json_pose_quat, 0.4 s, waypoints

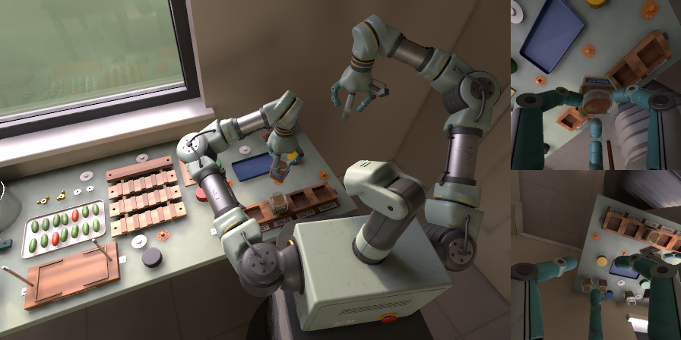R 490 -121 342, 0 0 -100, 0 100 0, 62, tips 0 -39 141, 34 19 141, -34 19 141. L 436 90 179, 0 0 -100, -3 -100 0, 44, tips 0 33 137, 24 -14 132, -26 -14 132. Base. Camera -208 271 929, 64 -9 -76, -14 -99 1
{"right": {"position": [0.490, -0.121, 0.342], "rotation": [0.002, 0.000, -1.000, -0.002], "gripper": 0.062, "thumb": [0.000, -0.039, 0.141], "index": [0.034, 0.019, 0.141], "middle": [-0.034, 0.019, 0.141]}, "left": {"position": [0.436, 0.090, 0.179], "rotation": [0.000, -1.000, 0.016, -0.002], "gripper": 0.044, "thumb": [0.000, 0.033, 0.137], "index": [0.024, -0.014, 0.132], "middle": [-0.026, -0.014, 0.132]}, "base": [0.000, 0.000, 0.000]}

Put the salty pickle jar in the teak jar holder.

{"right": {"position": [0.490, -0.121, 0.343], "rotation": [0.001, 0.001, -1.000, -0.002], "gripper": 0.063, "thumb": [0.000, -0.040, 0.142], "index": [0.034, 0.019, 0.142], "middle": [-0.034, 0.019, 0.142]}, "left": {"position": [0.395, 0.030, 0.158], "rotation": [0.002, -0.951, -0.310, -0.003], "gripper": 0.029, "thumb": [0.000, 0.017, 0.128], "index": [0.009, -0.004, 0.123], "middle": [-0.011, -0.005, 0.124]}}
